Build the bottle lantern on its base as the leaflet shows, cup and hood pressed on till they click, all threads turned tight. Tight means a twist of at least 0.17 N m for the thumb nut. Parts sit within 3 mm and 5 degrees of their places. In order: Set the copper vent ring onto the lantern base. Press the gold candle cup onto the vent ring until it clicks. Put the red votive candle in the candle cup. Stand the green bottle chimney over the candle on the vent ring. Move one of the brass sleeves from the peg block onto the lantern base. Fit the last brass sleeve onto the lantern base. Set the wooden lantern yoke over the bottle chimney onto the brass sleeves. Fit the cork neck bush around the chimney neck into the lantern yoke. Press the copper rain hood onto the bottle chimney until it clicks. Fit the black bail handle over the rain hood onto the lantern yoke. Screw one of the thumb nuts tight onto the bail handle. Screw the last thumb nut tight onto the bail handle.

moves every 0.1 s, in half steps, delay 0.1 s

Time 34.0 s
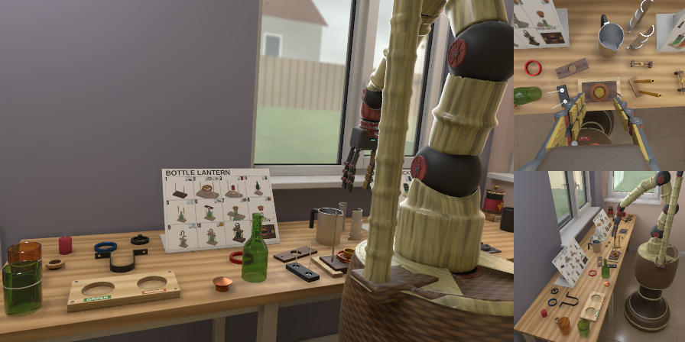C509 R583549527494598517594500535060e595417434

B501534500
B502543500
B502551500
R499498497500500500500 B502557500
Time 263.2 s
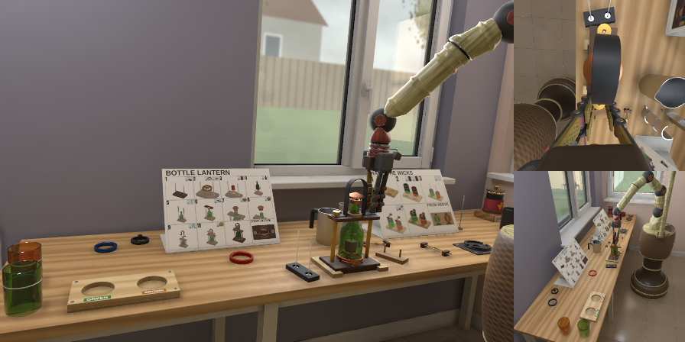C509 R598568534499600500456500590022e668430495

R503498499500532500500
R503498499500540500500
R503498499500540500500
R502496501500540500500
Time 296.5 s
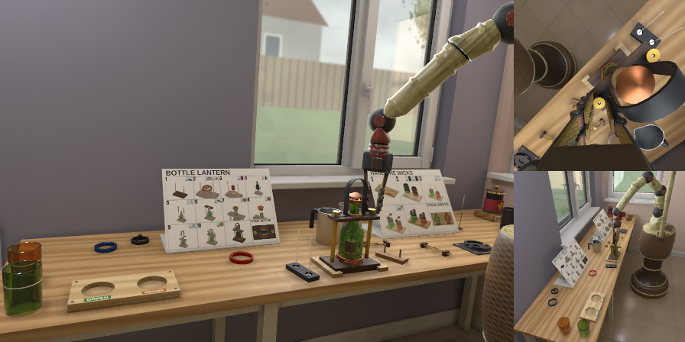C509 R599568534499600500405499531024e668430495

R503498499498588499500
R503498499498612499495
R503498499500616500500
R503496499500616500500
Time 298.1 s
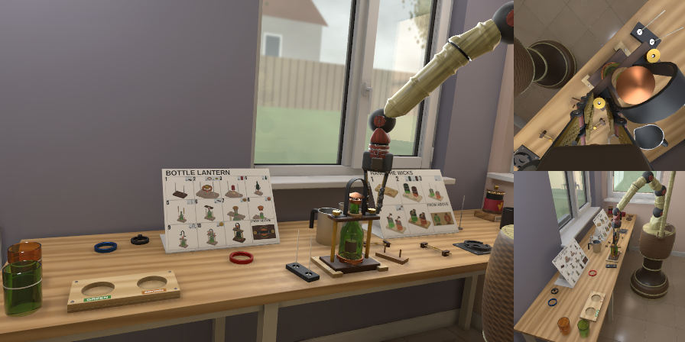C509 R599568534500600500405500532023e667430495

hold
R504498497499546502496
R504498497499592502500
R504498497499616502500
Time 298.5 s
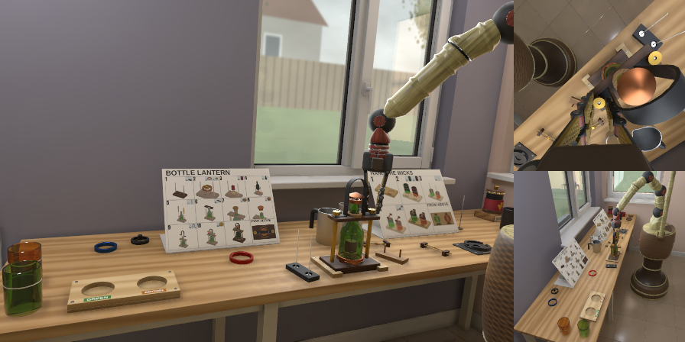C509 R599569534500600500408500539023e667430495

R504498497500616500500
R503498499500616500500
R503498499499608502510
R503498499499568502506
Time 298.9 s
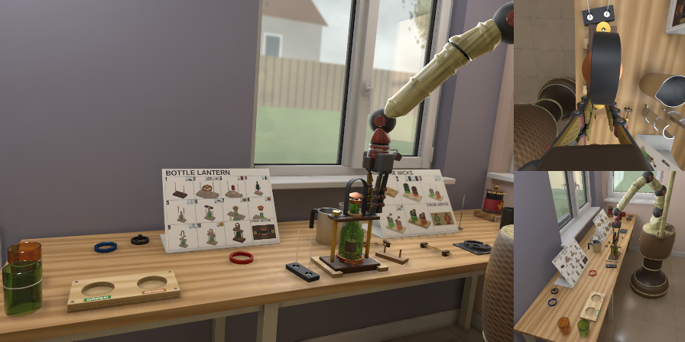C509 R599569534500600501466500594023e667430495

R503498499500522500500
R501496498500488500500
R501496498500470500500
R503496499500464500500
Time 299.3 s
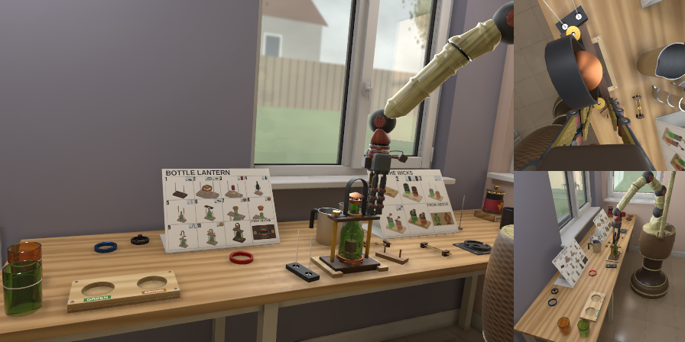C509 R599569534500600500492500600033e667430495

R503496499500462500500
R503496499500462500500
R503496499500456500500
R503496499500432500500
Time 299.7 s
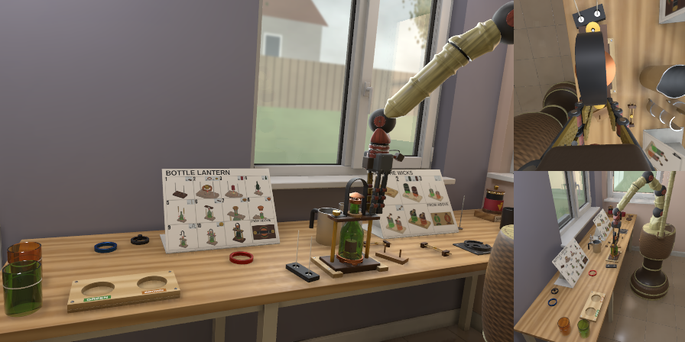C509 R599569534500600500466500594029e667430495

R501496498500406500500
R503496499502392501500
R503496499502394501490
R504496497500430500500
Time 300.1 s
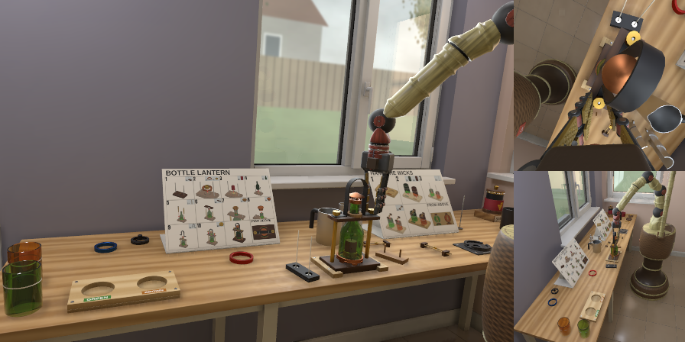C509 R599569534500600500413500550029e667430495

R502496497500476500500
R501498498500538500500
R504498497500588500500
R504498500500612500500
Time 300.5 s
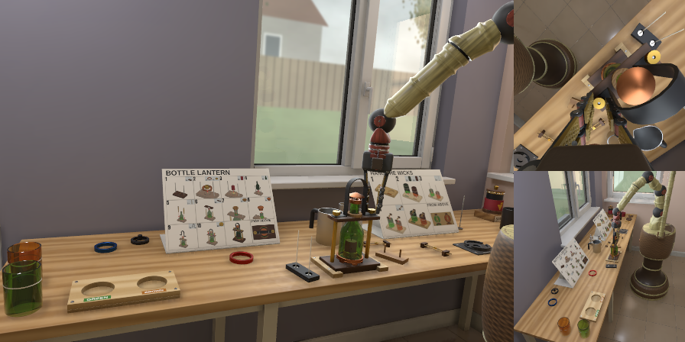C509 R599569534500600500412500548023e667430495

R504498500499612502495
R505498498499586502500
R504498497500558500500
R504496497500542500500
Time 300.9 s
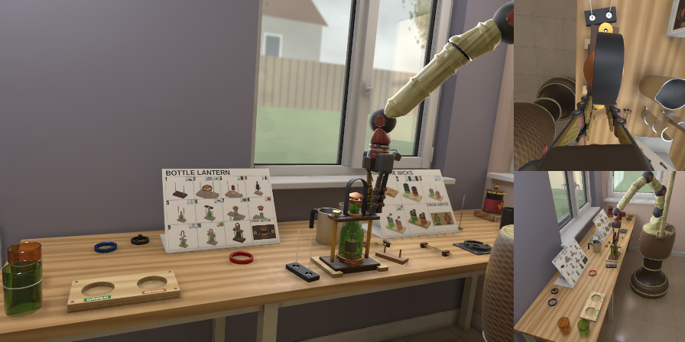C509 R599569534499600500463500593023e668430495

R503496499500538500500
R503496499500538500500
R503496499498536499510
R503498499500522500506
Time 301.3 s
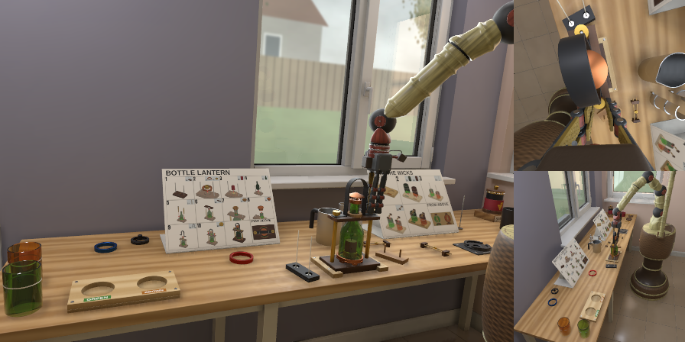C509 R599569534500600500490499600023e667430495

R503498499500498500500
R504496497500452500500
R503496499500412500500
R503496499500392500500
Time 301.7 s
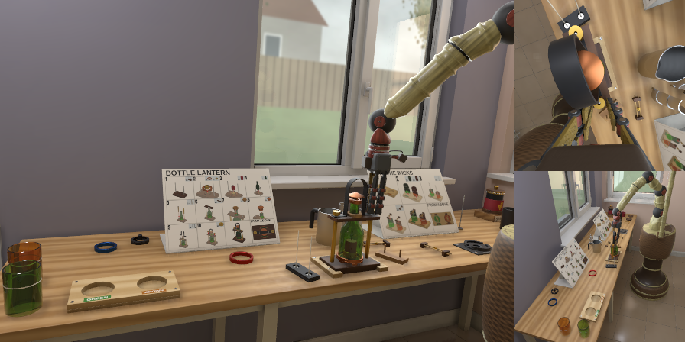C509 R599569534500600500475500597029e667430495

R501496498500388500500
R501496498502386501500
R503496499502392501490
R504496497500430500500
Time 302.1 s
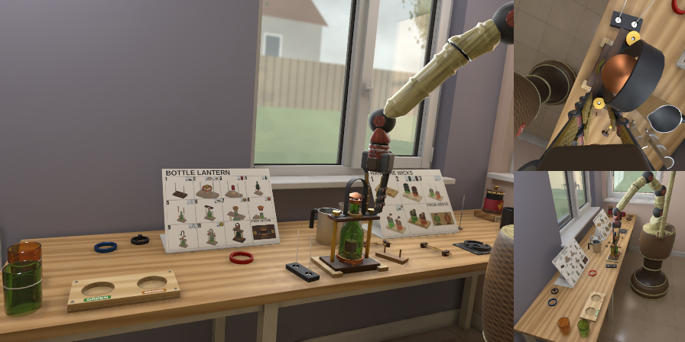C509 R599569534500600500418500558029e667430495

R503496499500478500500
R503498499500540500500
R503498499500588500500
R503496499500612500500
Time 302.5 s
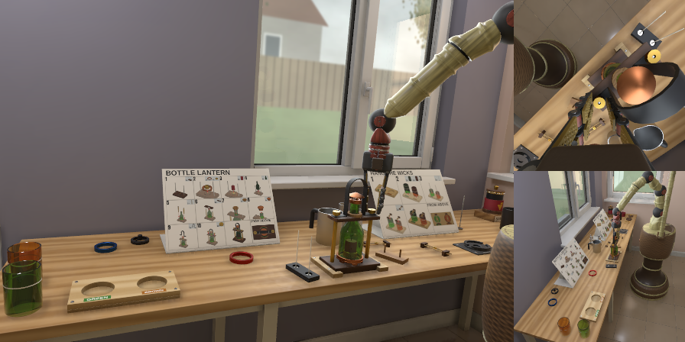C509 R599569534500600500409500541028e667430495

R501496498500616500500
R501496498499616502500
R501496498499608502506
R501496498499568502500
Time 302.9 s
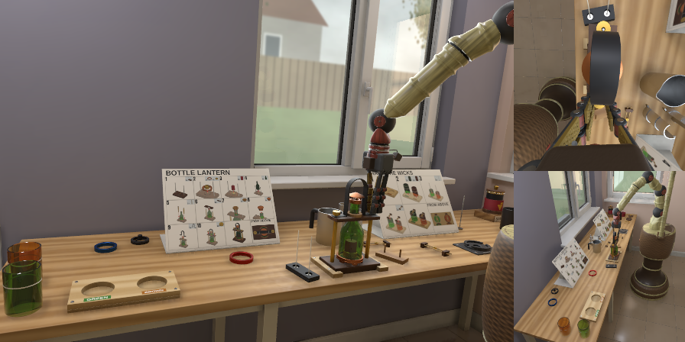C509 R599569534500600500476500597023e667431495

R501496498500518500500
R500496500500458500500
R500496500500412500500
R503496499502390501500
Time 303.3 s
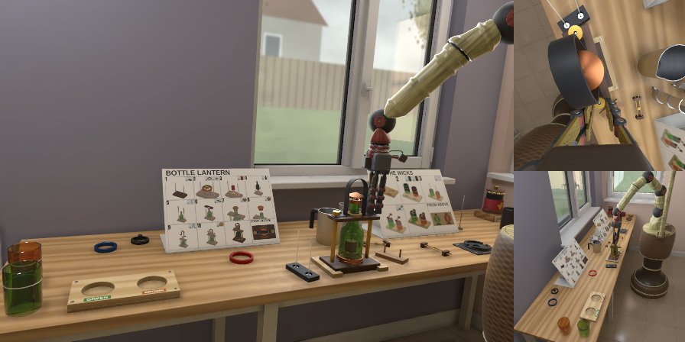C509 R599569534500600500485500599024e667431495

R505496498502386501500
R504496497500386500500
R503496499500394500490
R503498499500430500500
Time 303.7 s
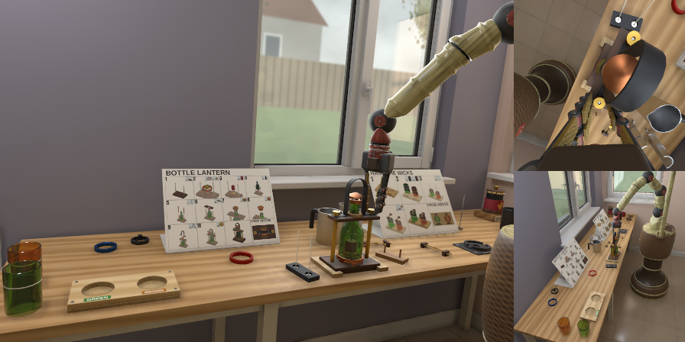C509 R599569534500600500418500558029e667430495

R503498499500468500500
hold
R504496497
hold
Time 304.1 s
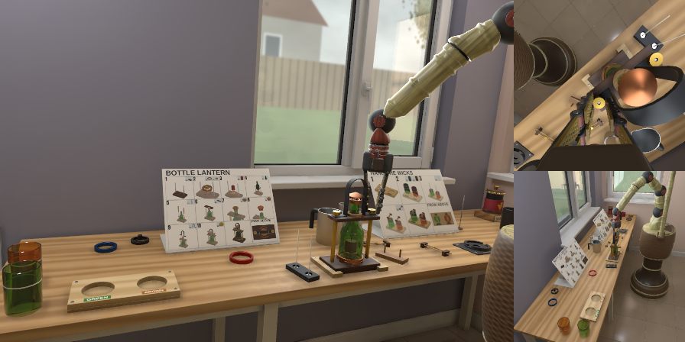C509 R599569534500600500404500529023e667431495

R504496497500500500495
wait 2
R504496497500548500500
R504496497500594500500
R504496497500616500500
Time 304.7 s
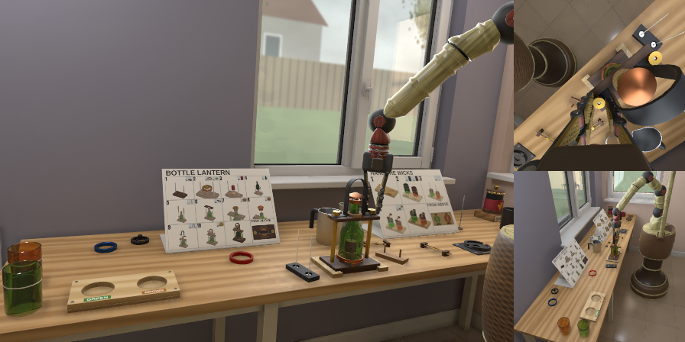C509 R599569534500600500408500539023e667430495

R504496497499616502500
R504496497499616502500
R503496499499608502510
R503496499498568499506
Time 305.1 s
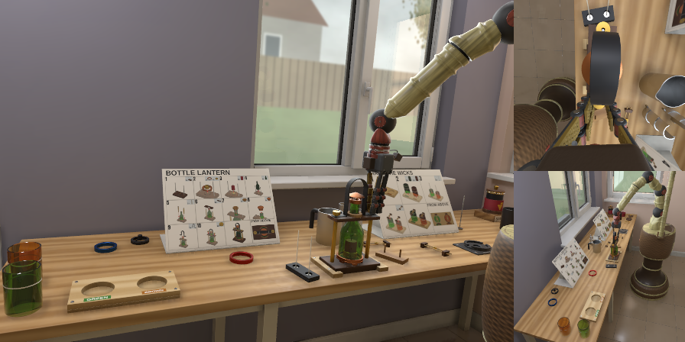C509 R599569534499600500467499594023e668430495

R503496499500492500500
hold
hold
hold
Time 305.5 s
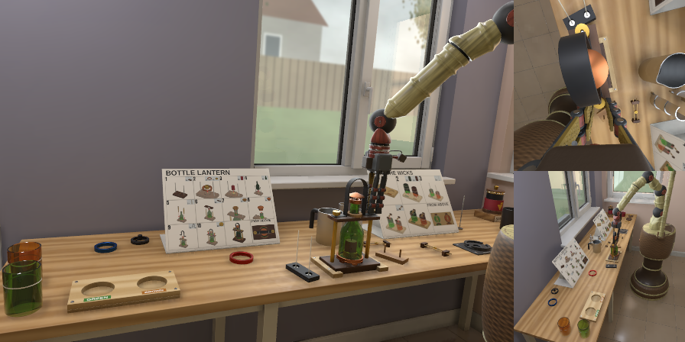C509 R599569534500600500482500598024e667430495

hold
R501496498500498500500
R502496497500490500500
R504496497500462500500
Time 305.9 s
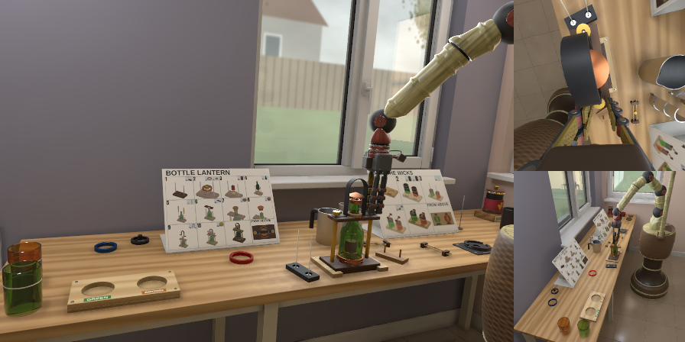C509 R599569534500600500480500598029e667430495

R504498497500430500500
R503498499500414500500
R503496499502410501500
R503496499502410501500
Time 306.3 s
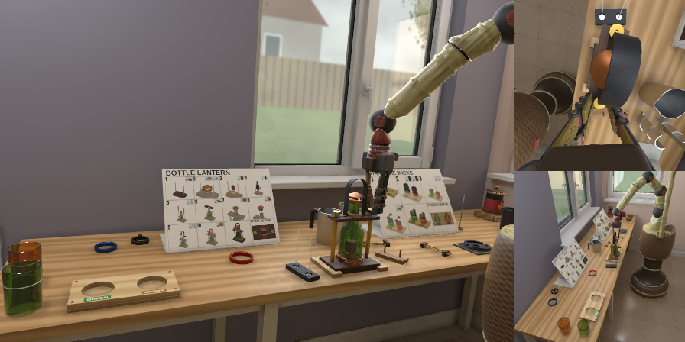C509 R599569534499600500430500572029e667430495

R503496499503416499500
R501496498501446498500
R501496498500478500500
hold
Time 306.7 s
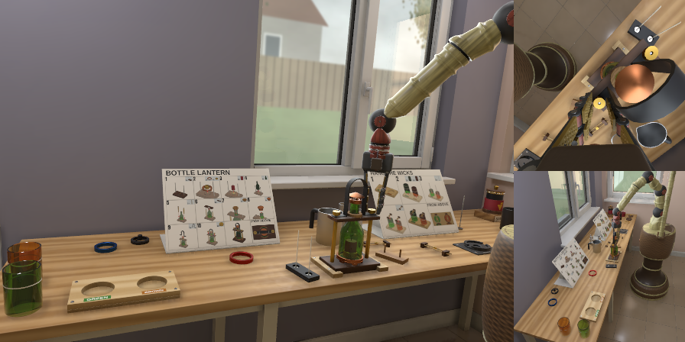C509 R599569534500600500408500539029e667430495

R504496500500500500483
R503496499
hold
hold
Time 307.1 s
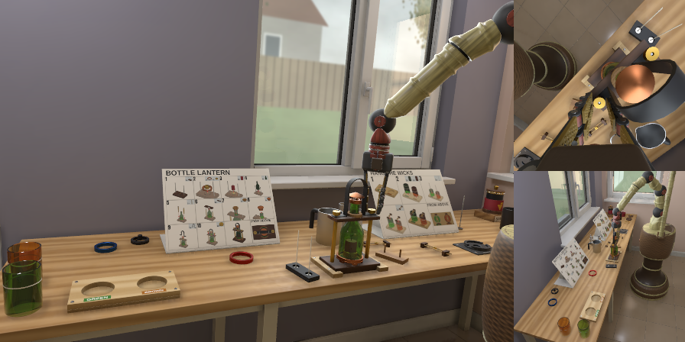C509 R599569534500600500408500538027e667430495

hold
hold
hold
hold
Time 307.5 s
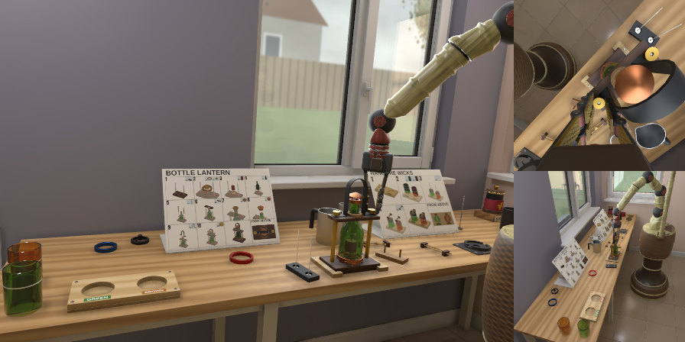C509 R599569534500600500408500538023e667431495

R504496497500504500500
R504496497500516500500
R504496497500530500500
R504496497499538502500
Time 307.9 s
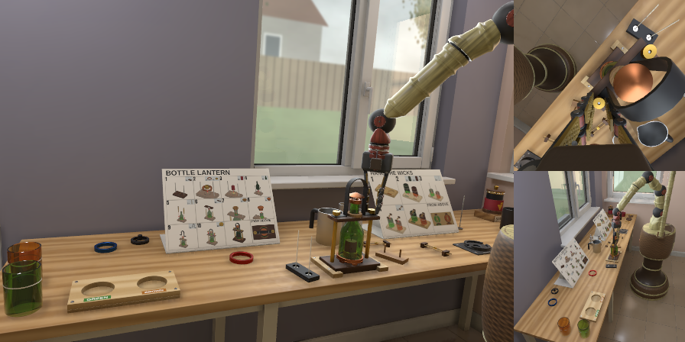C509 R599569534500600500411500545022e667430495

R504496497499540502500
R504496497500540500500
R504496497500538500500
R504496497500524500500
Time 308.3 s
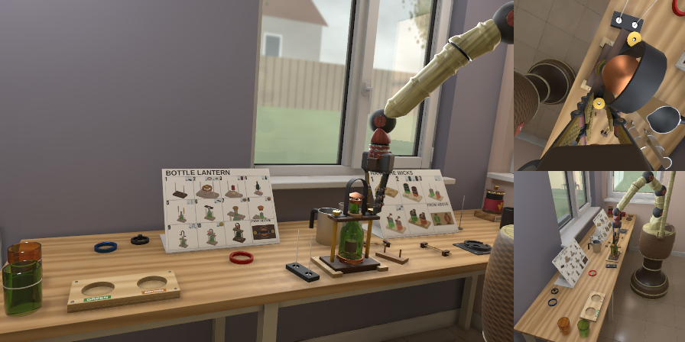C509 R599569534500600500426499567022e667430495

hold
hold
R504496497500518500500
R504496497500532500500
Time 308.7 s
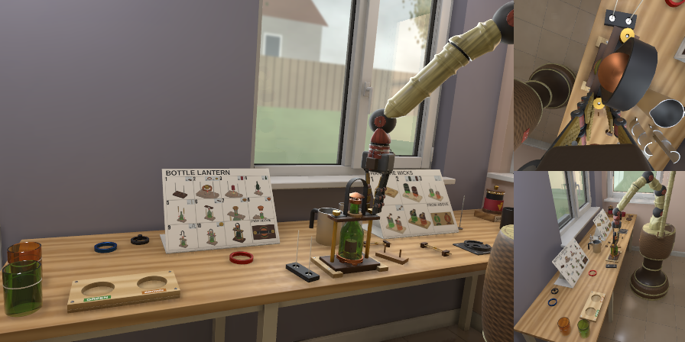C509 R599569534500600501434499575022e668430495

R504496497500540500500
R504496497497540501500
R503496499497540501500
R501496498500538500500
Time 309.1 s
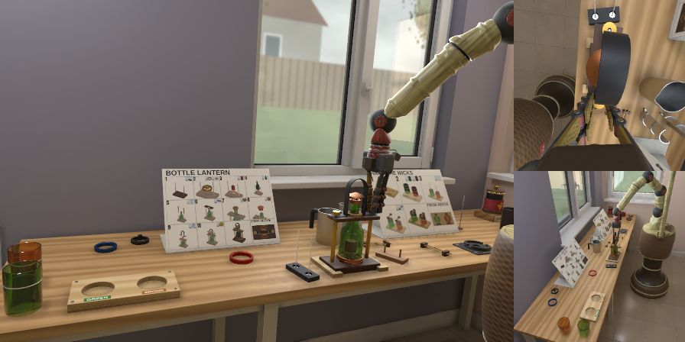C509 R599569534500600500453500588022e668430495

R501496498500526500500
hold
hold
R501496498500502500510
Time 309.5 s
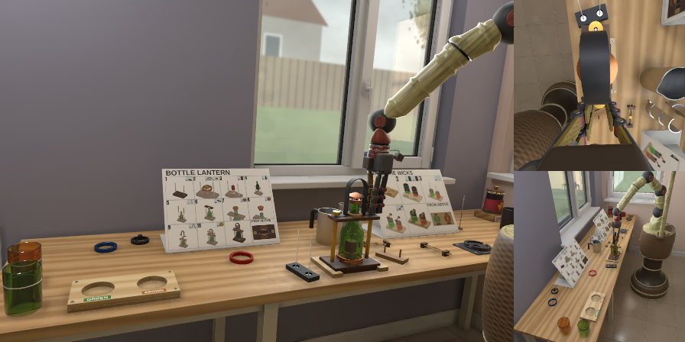C509 R599569534500600500466500594022e667430495

R501496498500502500509
hold
hold
hold
